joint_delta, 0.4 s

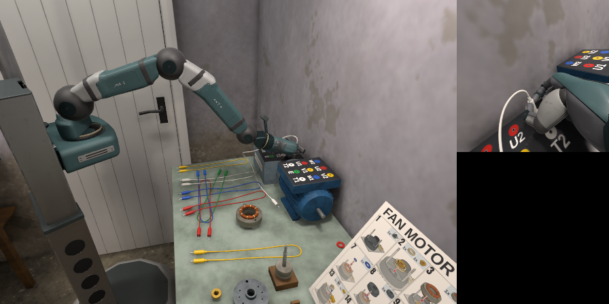R joints 36 66 78 -27 70, 711 -420 127, 83 10 -55, 10 -99 -2, 0, tips 22 36 106, 18 58 108, 7 45 63. Torso joints 754. Base. Camera -112 -968 657, 56 67 -49, 75 -66 -3

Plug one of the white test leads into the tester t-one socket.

R500510493504501499t498521486i505480485m500500500 B500500500
